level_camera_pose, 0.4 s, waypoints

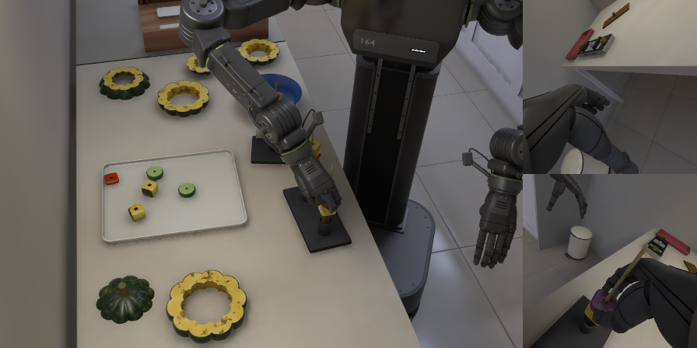R 138 935 890, 26 96 13, 48 -1 -88, 26, tips 14 19 104, 20 58 105, 5 58 104, -8 36 47, -18 35 43. L 439 963 799, 0 100 0, 31 0 95, 81, tips 13 10 103, 18 -89 104, 3 -90 105, -11 -90 102, -24 -88 86. Base. Camera 1850, 0 70 72, 100 0 0
R534734473526596513548499412026t500500500i500500500m500500500r500500500l500500500 L610741450500600500531500595081t500500500i500500500m500500500r500500500l500500500 B500500500

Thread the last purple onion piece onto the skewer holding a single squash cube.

R534734473526596514548500412011t501532488i498482495m500486495l501499501
